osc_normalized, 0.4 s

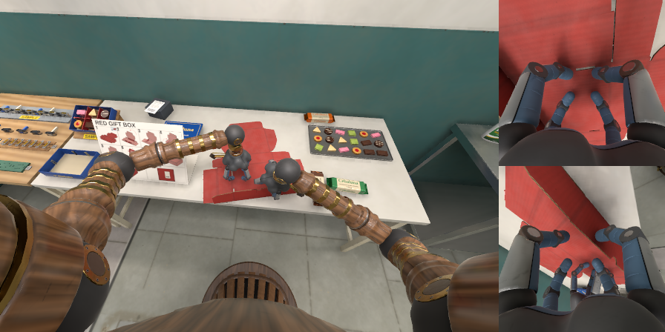R 553 -59 933, 40 9 -91, -23 97 0, 70, tips 0 -45 179, 47 1 179, 0 45 179, -44 0 179. L 620 110 868, 1 0 -100, 65 76 1, 56, tips 0 39 176, 36 0 176, -2 -37 176, -39 2 176. Base. Head 5 55. Camera 104 6 1684, 57 5 -82, 9 -100 0

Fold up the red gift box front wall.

[0.255, -0.087, -0.130, 0.000, 0.000, 0.000, 0.28, 0.000, 0.000, 0.000, -0.007, -0.002, -0.003, 0.000, 0.000, 0.000, 0.000, 0.000, 0.000, 0.000, 0.000, 0.000, 0.000, 0.000, 0.000, 0.30, 0.000, 0.000, 0.000, 0.000, 0.000, 0.000, 0.000, 0.000, 0.000, 0.000, 0.000, 0.000, 0.000, 0.000, 0.000, 0.000, 0.000]
